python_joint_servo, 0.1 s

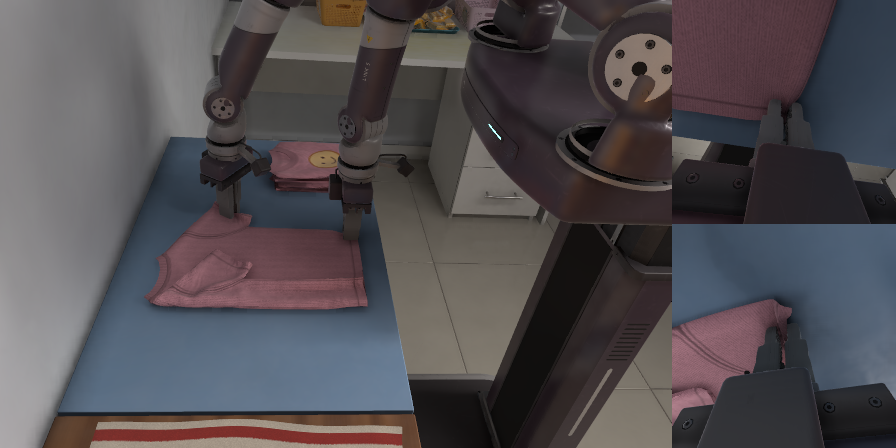R joints -3 95 -25 86 0 24 36, 526 -162 794, 1 0 -100, -53 -85 0, 9. L joints -51 60 32 78 0 10 51, 297 -102 794, -1 0 -100, 1 -100 0, 8. Torso joints 816. Base. Camera 410 660 1391, -9 -79 -60, -100 5 7
right.servo_j([-0.061, 1.654, -0.443, 1.498, -0.006, 0.424, 0.622])
right.gripper.move(0.009)
left.servo_j([-0.887, 1.043, 0.564, 1.360, 0.006, 0.180, 0.890])
left.gripper.move(0.008)
torso.move(0.816)
base.move(0.000, 0.000, 0.000)

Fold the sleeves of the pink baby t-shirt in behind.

right.servo_j([-0.066, 1.667, -0.443, 1.475, -0.004, 0.434, 0.624])
right.gripper.move(0.007)
left.servo_j([-0.881, 1.045, 0.569, 1.363, -0.002, 0.173, 0.892])
left.gripper.move(0.007)
